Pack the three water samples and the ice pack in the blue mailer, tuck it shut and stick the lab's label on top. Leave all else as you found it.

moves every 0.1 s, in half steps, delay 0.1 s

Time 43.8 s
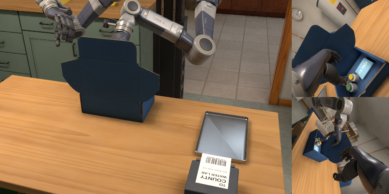C530 R420606541504578437581460456058t515511624i521583625m504584625r488584622l473586609e407623640 L472622510507594467565521573058t515490625i522417626m504416625r487416622l472414609e555616539

R500494478489470520500e477474470 L559476487476556494500
R500494478488468518500e480476465 L559474487478556494500
R500494478488470518500 L560474489478556494500
R502496478490470517500 L561476486478556494500
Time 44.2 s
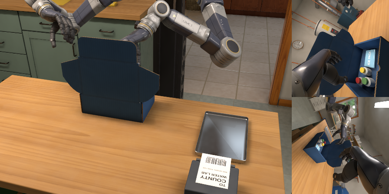C530 R419604535509572432593470480058t515511624i521583625m504584625r488584622l473586609e402618633 L485616507493586450590528534058t515490625i522417626m504416625r487416622l472414609e580617541

R502496478490470517500 L561476484478556494500
R502494478488470518500 L561476484478556494500
R503496480488470518500 L562476484478556494500
R503496480490470517500 L562476482478556494500
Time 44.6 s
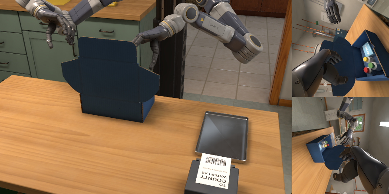C530 R420604530516568428598482505058t515511624i521583625m504584625r488584622l473586609e400613624 L497611503473577443596525488058t515490625i522417626m504416625r487416622l472414609e600614547

R504496477491472516500 L557476481478556494500
R507496469494474517500e488460455 L549480482478556494500
R510498455499476518500e491450441 L537484481478556494500
R516498444505478517500e499444427 L530488477477556492500
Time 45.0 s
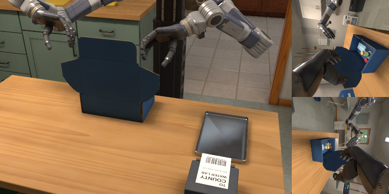C530 R421603522522567430596496526058t515511624i521583625m504584625r488584622l473586609e397604613 L507606499452569446583515446058t515490625i522417626m504416625r487416622l472414609e605611549

R521498440506480519500 L525488460483552483500
R521498440506482519500 L518486439488546475500
R523500444506482519500 L501488428490540470500
R522500448505482517500 L484496427492536469500
